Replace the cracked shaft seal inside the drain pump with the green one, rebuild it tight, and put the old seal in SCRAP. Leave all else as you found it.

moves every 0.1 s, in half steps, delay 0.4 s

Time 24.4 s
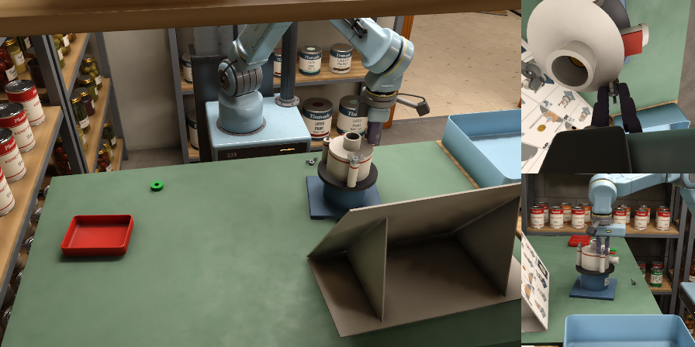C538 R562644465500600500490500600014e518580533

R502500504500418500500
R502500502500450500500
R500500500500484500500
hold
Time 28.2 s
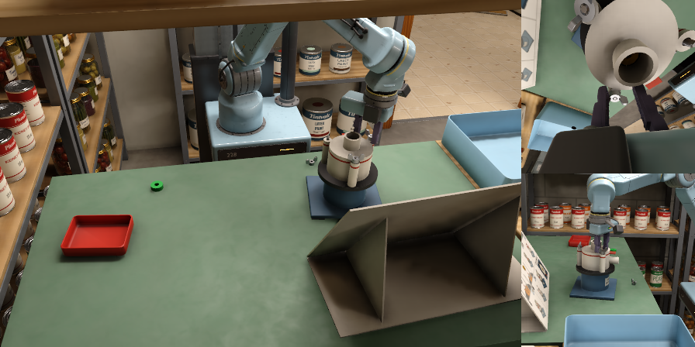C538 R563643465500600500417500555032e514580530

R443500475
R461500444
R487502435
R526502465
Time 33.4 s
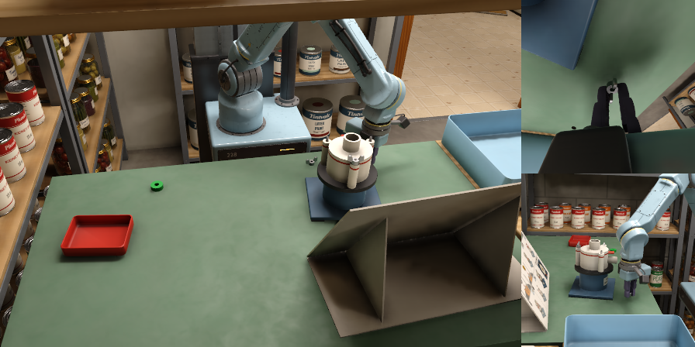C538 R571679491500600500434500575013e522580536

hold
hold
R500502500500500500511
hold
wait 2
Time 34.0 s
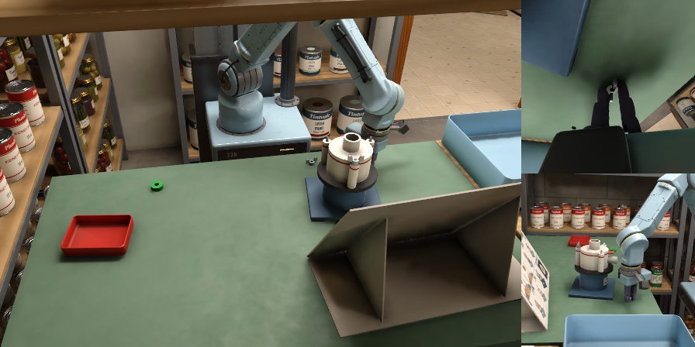C538 R571681491500600500434500576013e523580535

hold
hold
R504486496
R505466490500502500500
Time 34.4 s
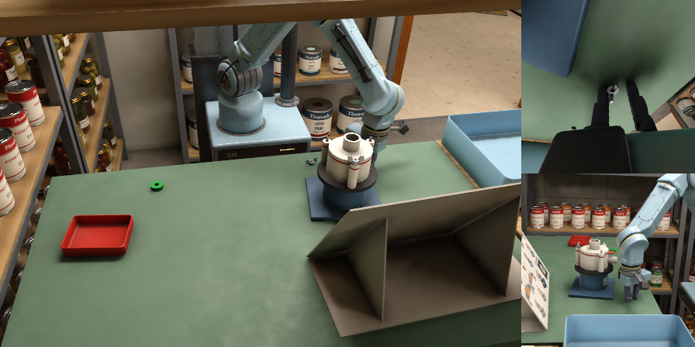C538 R571682491500600500434500576024e523581535

R501436486498508500500
R493408480498516500500
R487390471500526500500
R480386459500532500500
R475388449500534500500
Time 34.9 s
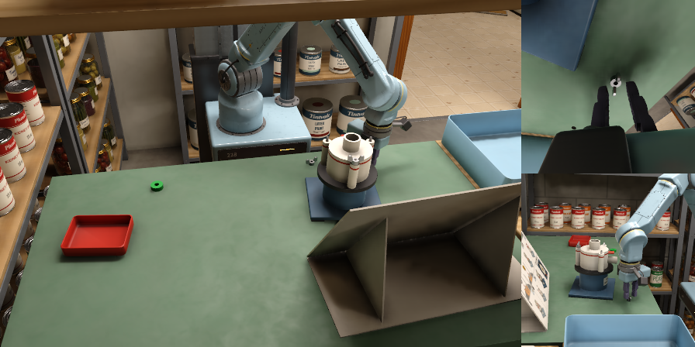C538 R571674489500600500436500577024e521579537

R471394439500534500500
R464416420500536500500
R457440404500538500500
R451468392500536500500
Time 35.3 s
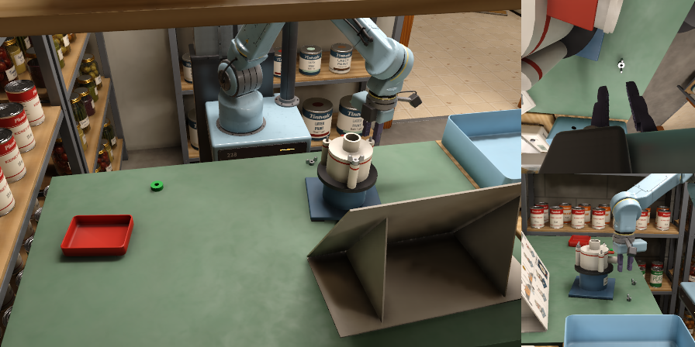C538 R567649481500600500455500589024e517574541

R448488390500534500500
R453500402500530500500
R462508420500524500500
R475510449498516500500
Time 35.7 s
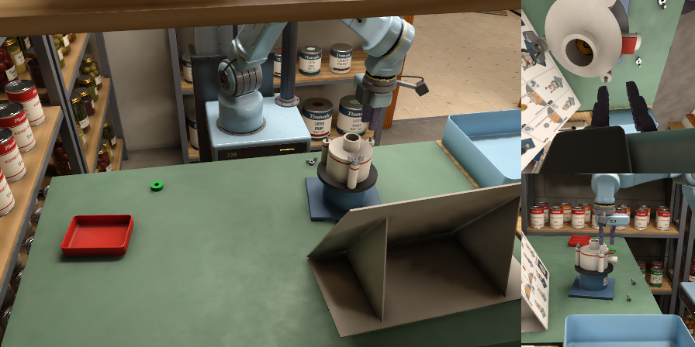C538 R558635461500600500480500598024e516580532

R489512473498510500500
R497506490
hold
hold
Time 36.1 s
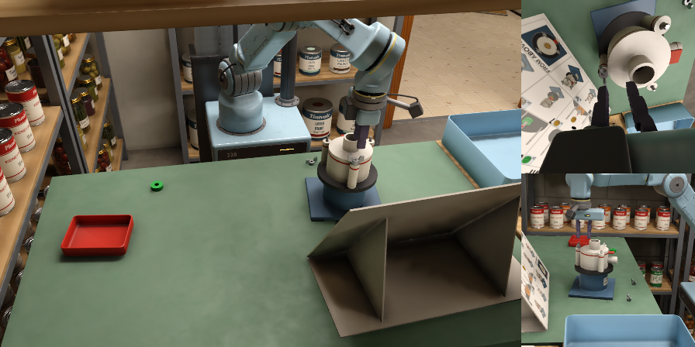C538 R550636444500600500499500600024e517590519

hold
R500500500
hold
hold
R500512496500498500500
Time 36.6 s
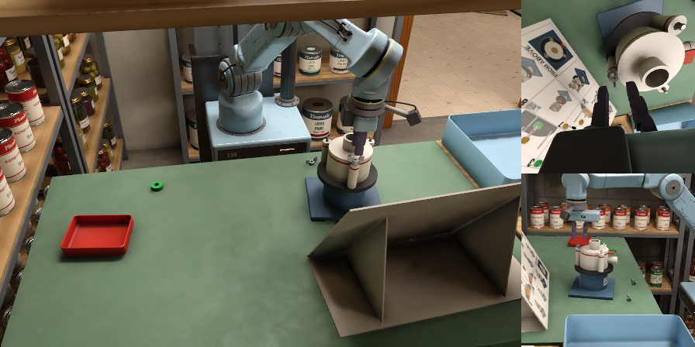C538 R549636443500600500500500600024e517591518

R500524494
R500532496500498500500
R498528500
R498520504e492496498
R500512506500500500476
R500506504
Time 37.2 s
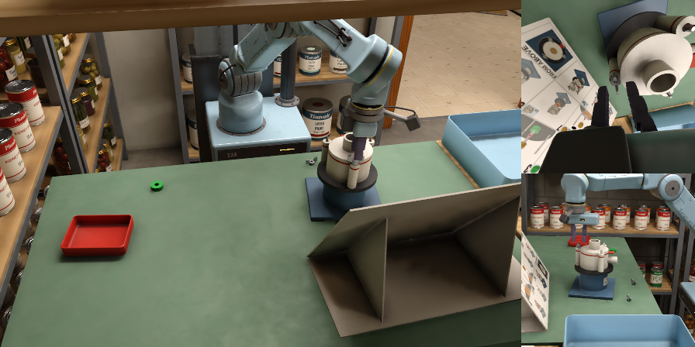C538 R549641442500600500499500600024e517591518

R502502504
R500500502
hold
hold
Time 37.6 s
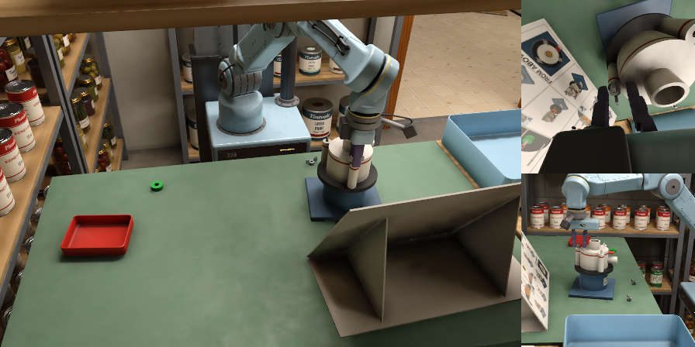C538 R549644443500600500499500600018e516590518

R502500500502456500500
R506500500502412500500
R506500502500396500500
R506500502500396500500
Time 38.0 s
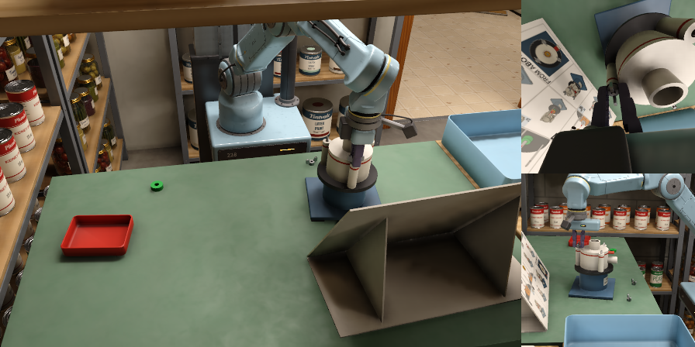C538 R549644443500600500499500600014e516590518

R504500504500394502500
R504500504500394502500
R502500504502416502500
R502500502502456500500
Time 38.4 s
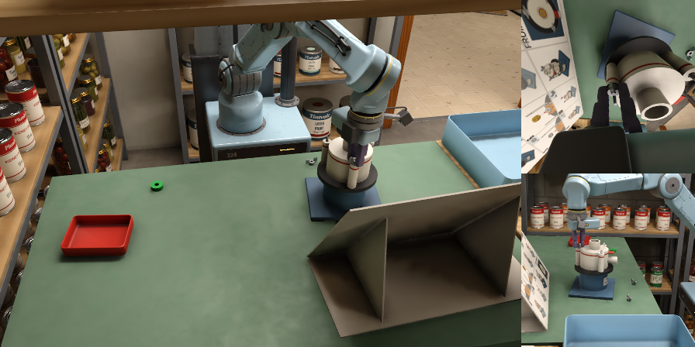C538 R550644444500600500433500575014e513590517

R500500500500488500500
hold
hold
R500500500500502500518
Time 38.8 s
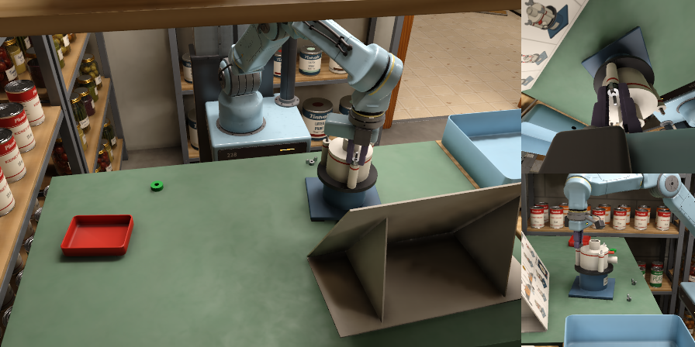C538 R551644445500600500403500525014e511590516

hold
hold
R500500500
R502498500
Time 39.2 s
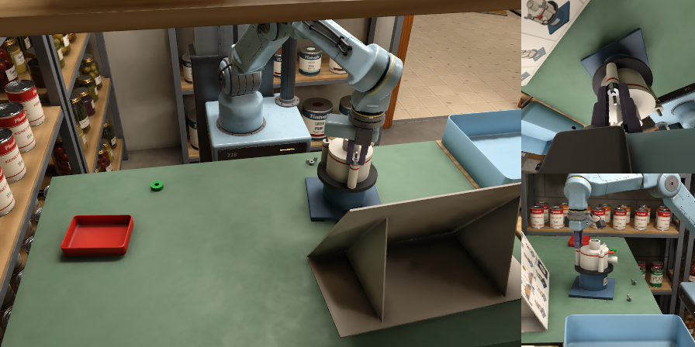C538 R551644445500600500403500525016e511590516

R506496502
R505496512
R495498528
R480498531
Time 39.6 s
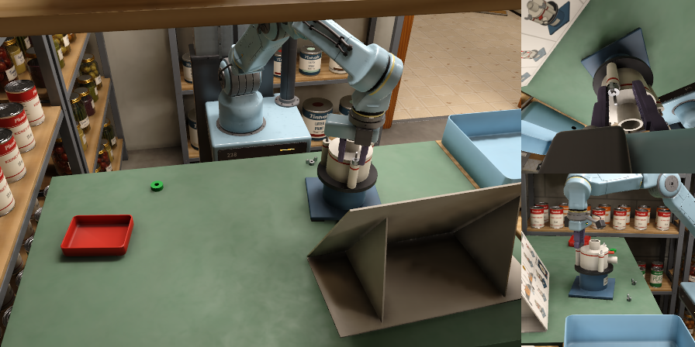C538 R551644445500600500403500525032e511590516

R463498516
R458500492
R466500466
R492500452
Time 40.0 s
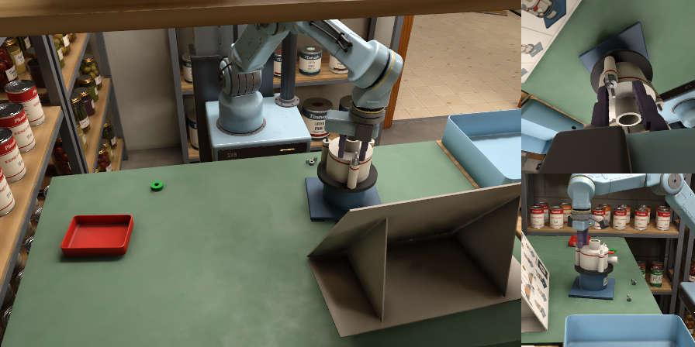C538 R550643449500600500403500525032e509586520

R518502457
R537502480
R545502510
R534500532
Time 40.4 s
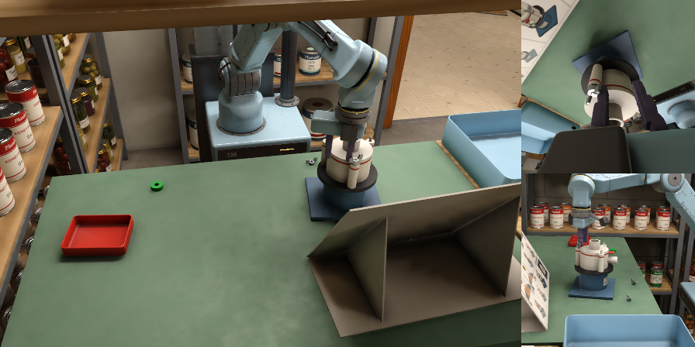C538 R544643444500600500403500525032e507588517

R513500551
R484498545
R461500520e465470520
R458500492
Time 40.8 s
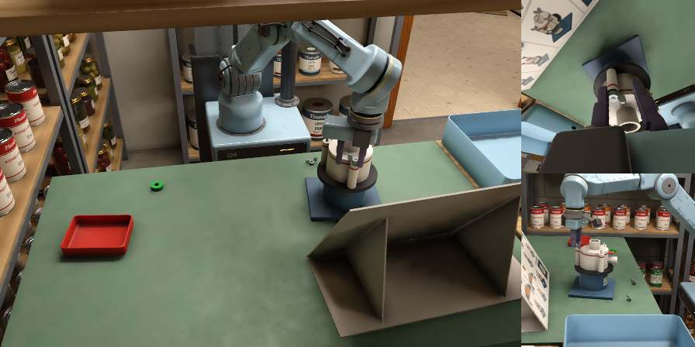C538 R551643444500600500403500525032e512591516

R466500466
R490500452
R516502455
R537502480
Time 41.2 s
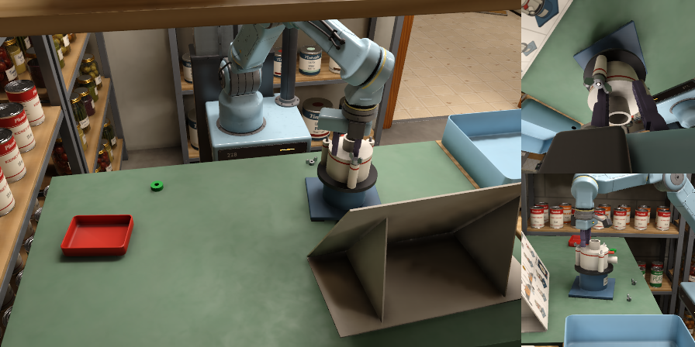C538 R545643448501600500403500525032e506585520

R544500508
R534500532
R515500551
R486498547
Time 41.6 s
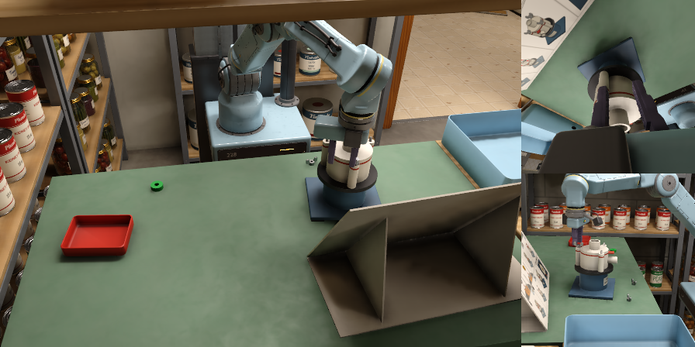C538 R548643441500600500403500525032e510592514

R463500520
R456500492
R466500466
R490500452
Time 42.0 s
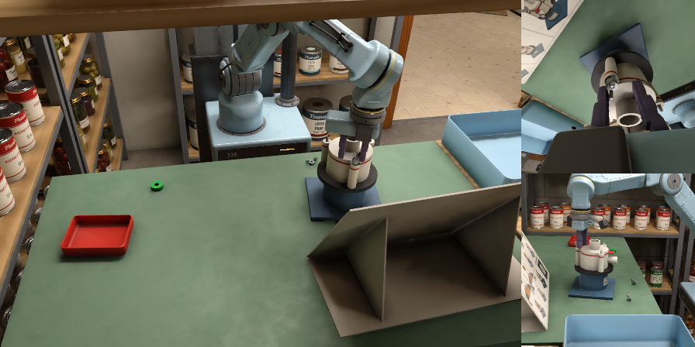C538 R551643449500600500403500525032e509586520

R518502457
R537502480
R544500508
R536500532
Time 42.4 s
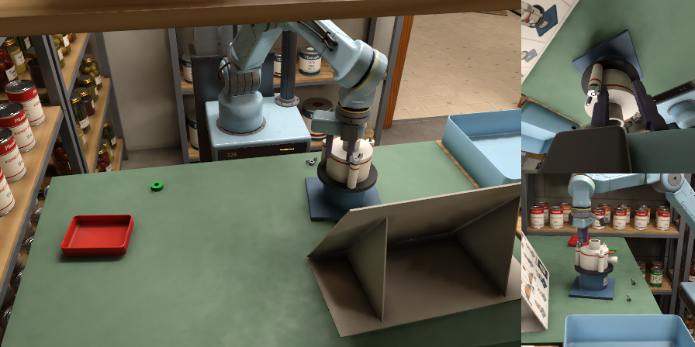C538 R544643444500600500403500525032e507588516

R515500551
R486500549
R463498522
R458498492
